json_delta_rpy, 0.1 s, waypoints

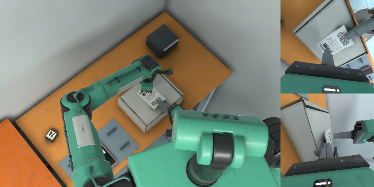R 485 -119 100, 88 37 -31, 28 13 95, 0. L 567 -80 119, 0 0 -100, -92 40 0, 0. Base. Camera -76 240 1629, 38 -17 -91, -34 -94 4

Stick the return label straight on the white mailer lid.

{"right": {"position": {"x": -0.2, "y": -0.3, "z": 0.1}, "rotation": {"roll": -0.1, "pitch": 0.0, "yaw": -0.1}}, "left": {"position": {"x": 1.6, "y": -1.7, "z": -12.0}, "rotation": {"roll": -0.1, "pitch": 0.1, "yaw": 0.1}}, "base": {"forward": 0.0, "left": 0.1, "turn_left": 0.0}}
